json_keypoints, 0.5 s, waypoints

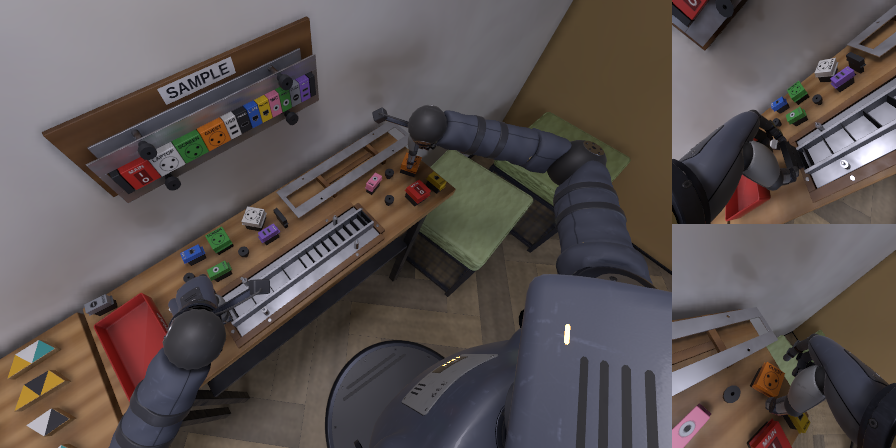R 549 -337 75, 0 0 -100, 56 -83 0, 43, tips 15 7 125, 15 87 126, 6 43 75, -10 40 66, -21 39 60. L 442 251 96, 0 0 -100, -100 -9 0, 26, tips 15 -18 124, 14 -72 125, 6 -45 63, -10 -43 56, -22 -42 51. Base. Camera 181 132 711, 41 -25 -88, -54 -84 -2
{"right": {"points": [549.5, -336.8, 194.5, 531.5, -310.4, 74.5, 567.1, -363.0, 74.5], "thumb": [15.3, 6.8, 124.8], "index": [15.4, 87.1, 125.7], "middle": [6.1, 43.5, 74.6], "ring": [-9.6, 40.0, 65.9], "little": [-20.7, 39.0, 59.6]}, "left": {"points": [442.0, 250.4, 216.5, 419.4, 248.4, 96.4, 464.9, 252.7, 96.5], "thumb": [14.7, -17.9, 124.4], "index": [14.1, -72.0, 125.3], "middle": [6.1, -45.1, 63.0], "ring": [-9.9, -43.4, 55.6], "little": [-21.9, -41.9, 50.7]}, "base": [0.0, 0.0, 0.000]}

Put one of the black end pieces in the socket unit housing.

{"right": {"points": [549.5, -336.7, 194.4, 531.5, -310.2, 74.5, 567.2, -363.0, 74.4], "thumb": [15.3, 6.6, 124.8], "index": [15.4, 87.4, 125.7], "middle": [6.1, 42.8, 74.1], "ring": [-9.8, 39.9, 66.1], "little": [-21.3, 39.1, 59.7]}, "left": {"points": [445.9, 249.3, 195.1, 430.1, 247.4, 75.2, 460.5, 250.3, 75.0], "thumb": [16.1, -38.7, 120.2], "index": [17.1, -52.4, 120.1], "middle": [6.2, -44.4, 62.8], "ring": [-10.0, -43.7, 55.4], "little": [-21.5, -41.9, 50.7]}}
